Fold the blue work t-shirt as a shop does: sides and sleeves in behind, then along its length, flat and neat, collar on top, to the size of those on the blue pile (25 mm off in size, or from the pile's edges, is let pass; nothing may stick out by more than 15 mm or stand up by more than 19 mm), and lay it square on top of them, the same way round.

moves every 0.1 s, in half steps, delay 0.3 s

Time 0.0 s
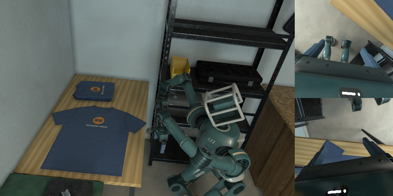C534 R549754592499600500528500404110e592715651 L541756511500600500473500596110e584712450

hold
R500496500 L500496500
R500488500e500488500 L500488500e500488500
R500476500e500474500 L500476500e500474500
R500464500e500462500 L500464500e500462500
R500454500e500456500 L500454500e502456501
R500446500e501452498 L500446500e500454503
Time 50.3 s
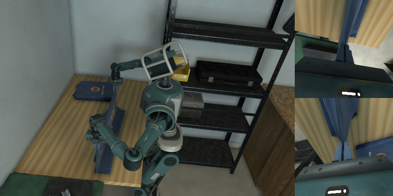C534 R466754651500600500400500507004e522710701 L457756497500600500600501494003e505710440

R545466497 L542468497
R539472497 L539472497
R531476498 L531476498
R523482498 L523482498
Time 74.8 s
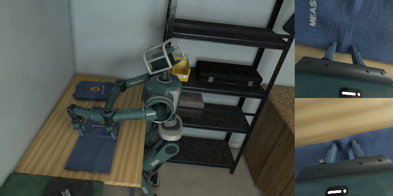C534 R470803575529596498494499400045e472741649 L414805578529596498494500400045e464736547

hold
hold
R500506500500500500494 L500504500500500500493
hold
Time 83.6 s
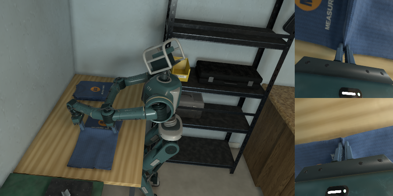C534 R471790580527596500494502400007e469735653 L414791583529596500495502400008e462731545

R503438545513494503500 L503438537511494499500
R502438544513492503500 L502438531513492500500
R501438545515490505500e494438516 L502438528514490499500
R501440548516486506500 L502440523516488500500
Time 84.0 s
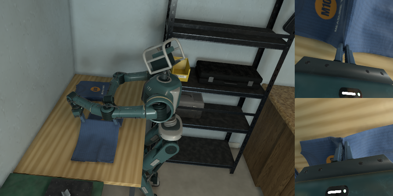C534 R471777589524597509498510400007e468727659 L414778590529595509498510400008e462725545

R500440550519484506500e501408511 L500438521517486502500
R500440550520482504500e508390507 L500440518520484501500
R498438551520482504500e515392507 L501442517520484501500
R497440553520480504500e520404507 L501442514520482501500
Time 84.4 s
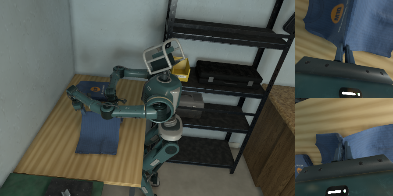C534 R471766598519596520506519402007e467713662 L415767595527594520506519402008e461721541

R495440551520480504500e526406504 L501440514520480501500
R494440550520478504500e533406502 L502440510520478504500
R491442548520478504500e538412498 L502442507522478505500
R489444546519478506500e542418494 L500444506522480505500
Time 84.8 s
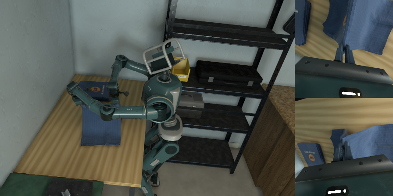C534 R471753609511593536518534408007e471691663 L415755598523590537518534408008e462719534

R486446544520480507500e546422492 L499448504519480506500
R485448542520478507500e549426489 L497450503519478506500
R482450540520478507500e545440494 L497450500519478508500
R480452538518478507500e541450498 L498452499519478508500
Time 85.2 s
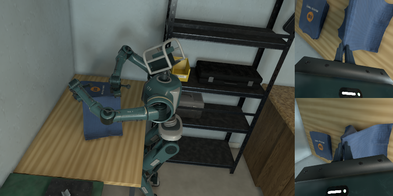C534 R468741619500587549530547417006e480673663 L415743600512584553530547417008e464719524

R479456540518478507500e540456503 L497456500518478507500
R476456540518476510500e536462507 L497458500516478509500
R475460539516476509500e536466510 L497460500515478510500
R472462539515476510500e541466511 L498462499515476510500
